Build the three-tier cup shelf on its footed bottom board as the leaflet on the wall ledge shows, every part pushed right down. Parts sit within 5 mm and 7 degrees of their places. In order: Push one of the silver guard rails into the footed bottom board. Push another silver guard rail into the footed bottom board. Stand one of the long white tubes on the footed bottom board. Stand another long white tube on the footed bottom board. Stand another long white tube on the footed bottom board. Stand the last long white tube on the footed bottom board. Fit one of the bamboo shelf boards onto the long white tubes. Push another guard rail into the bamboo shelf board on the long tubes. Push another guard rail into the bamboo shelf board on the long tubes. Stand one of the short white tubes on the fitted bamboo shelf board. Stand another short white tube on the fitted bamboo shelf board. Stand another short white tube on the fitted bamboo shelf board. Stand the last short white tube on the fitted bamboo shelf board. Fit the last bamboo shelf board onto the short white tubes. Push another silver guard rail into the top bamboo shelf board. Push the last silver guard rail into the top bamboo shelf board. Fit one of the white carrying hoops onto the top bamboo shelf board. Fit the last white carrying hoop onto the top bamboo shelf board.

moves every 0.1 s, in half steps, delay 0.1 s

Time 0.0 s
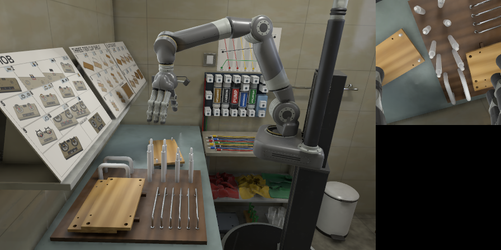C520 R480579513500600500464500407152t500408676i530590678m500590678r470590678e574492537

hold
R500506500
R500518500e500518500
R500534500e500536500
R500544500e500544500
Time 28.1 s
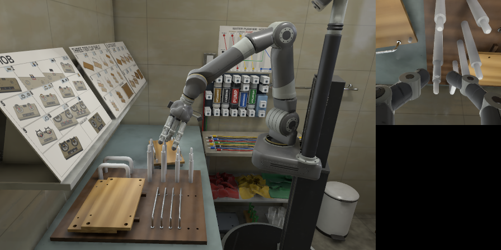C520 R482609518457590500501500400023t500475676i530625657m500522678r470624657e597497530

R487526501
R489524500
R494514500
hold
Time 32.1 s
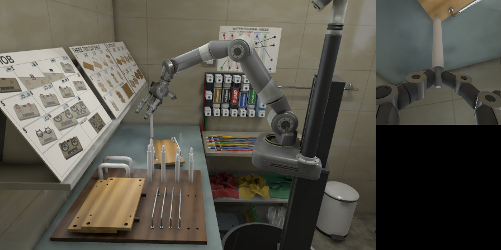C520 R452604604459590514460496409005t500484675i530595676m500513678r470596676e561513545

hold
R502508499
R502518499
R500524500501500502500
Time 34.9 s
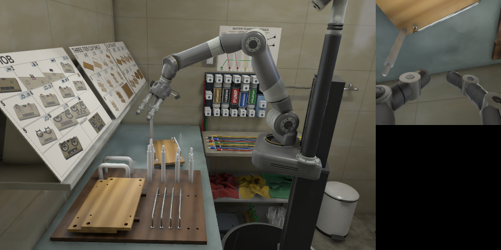C520 R457597572462592508474498403023t500476675i530624657m500522678r470624657e572505536

R520502406500486494500
R520504406500486494500
R518506406500486494500
R517506404500488494500
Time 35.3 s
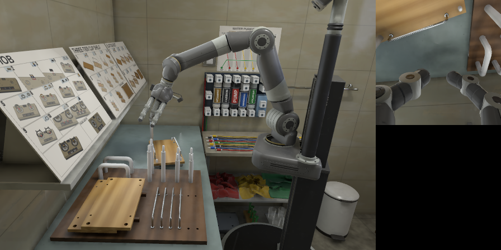C520 R462598550465593505485499401023t500476675i530624657m500522678r470624657e578503531

R515506403500488494500
R515506403500486494500
R512508407500486496500
R510512412500488496500
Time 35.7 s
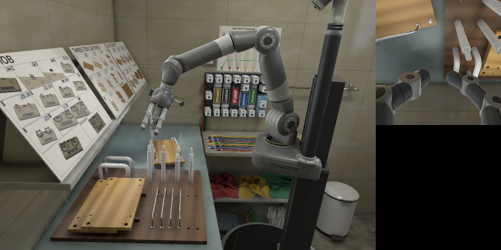C520 R465599529468595502495500400023t500476675i530624657m500522678r470624657e580502527

R506524439498490496500
R502534469
R501524493t500499501
hold
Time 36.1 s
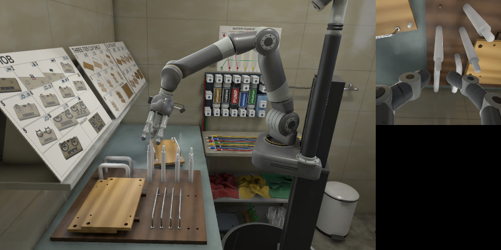C520 R466605518470595500500500400023t500476675i530624657m500522678r470624657e579503524

R502498499500500500500
hold
hold
R494514502
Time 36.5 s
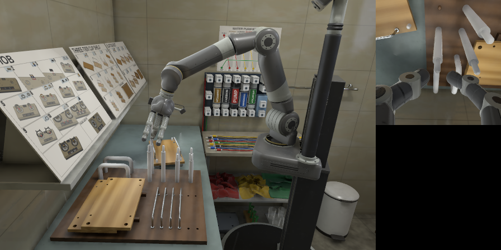C520 R466605517470595500500500400024t500475676i530624657m500522678r470624657e579503524

R490528502
R487532501
R491528499e482510488
R494524500
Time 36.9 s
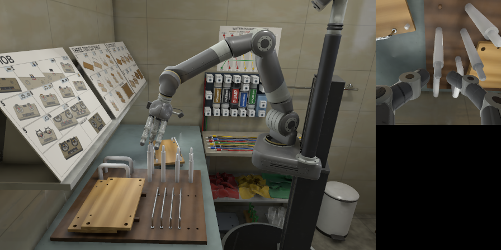C520 R464611518471596500500500400024t500475676i530624657m500522678r470624657e576504523

R494524500
R496516500
hold
hold
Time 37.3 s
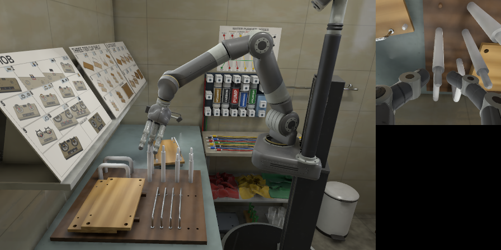C520 R463615518470596500500500400024t500475676i530624657m500522678r470624657e573506522

hold
Rt500505500m500496500
Rt500506500m500495500
Rt500506500m500495500
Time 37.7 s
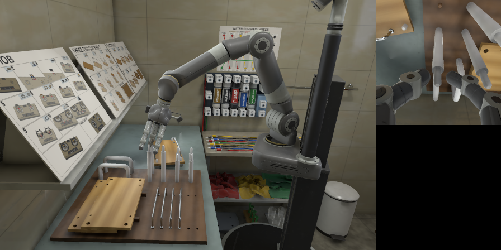C520 R463615518470595500500500400020t500477676i530624657m500521678r470624657e573506522

Rt500506500m500495500
Rt500506500m500495500
Rt500506500m500495500
Rt500503500m500498500
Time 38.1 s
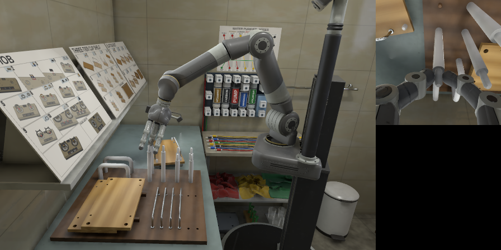C520 R463615518470595500500500400009t500483676i530624657m500515678r470624657e573506522

Rt500504498i500499501m500494497r500499501
Rt500507497i500494505m500488495r500494505
Rt500509495i500493506m500484493r500493506
R501494502i500492506m500485494r500492506
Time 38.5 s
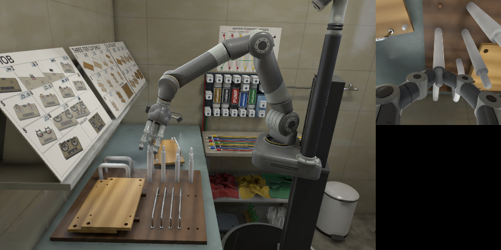C520 R463615518470595500500500400006t500485676i530621660m500514678r470621660e573506522

R501470502t500510496i500492506m500485494r500492506
R499446509i500492506r500492506
R503438533500504500500i500492505r500492505
R506444562499508498500i500492505r500492505
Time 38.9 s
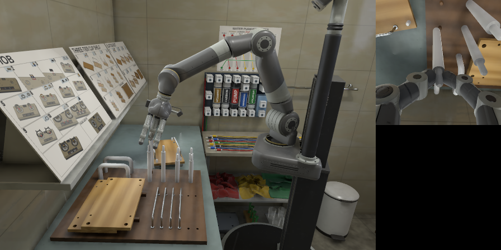C520 R463607519470595500500500400005t500485676i530612667m500514678r470612667e575505523

R508452583500510500500i500492505r500492505
R510462593500512500500i500492505r500492505
R511468597497514499500i500492504r500492504
R512472599497514499500i500493503
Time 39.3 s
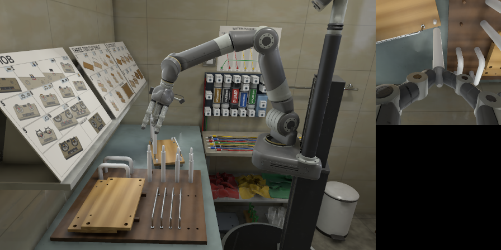C520 R465597538470595502492499400005t500485676i530602673m500514678r470602673e580502528

R513480601500514500500i500494503r500496502
R515488602500514500500r500496501
R517498601500514500500
R520504602500512500500e495500515
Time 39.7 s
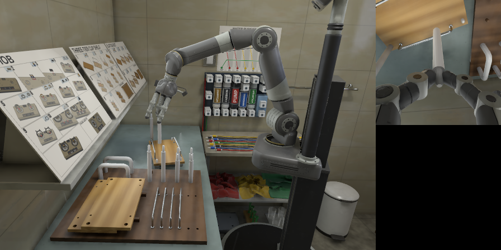C520 R468593560470595504481498402005t500485676i530595676m500514678r470595676e581501534

R522506601500512500500e493502516
R523506599500514500500e493504520
R525504600498514501500e492504523
R528502601498514501500e490504523
